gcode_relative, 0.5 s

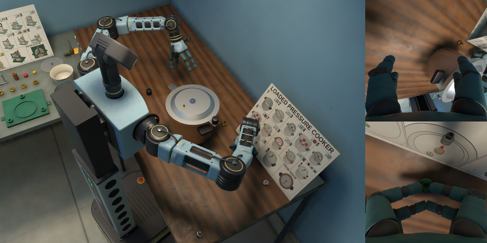R 441 -358 12, 0 0 -100, 12 -99 0, 10, tips 19 -13 108, 19 13 108, -19 5 108, -19 -5 107. L 504 137 185, -5 -43 -90, 14 -90 42, 112, tips 18 66 131, 19 -66 131, -19 -66 131, -19 66 131. Base. Camera -290 -797 1282, 40 47 -78, 76 -65 0

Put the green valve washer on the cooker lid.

T1 G91 G1 X-6.2 Y10.9 Z69.6 A0.1 B-0.3 C1.1 S0.0
T1 M100 (thumb) 0.0 2.1 -2.8
T1 M100 (index) 0.0 -3.0 -2.6
T1 M100 (middle) 0.0 -3.3 -3.1
T1 M100 (ring) 0.0 3.4 -3.2
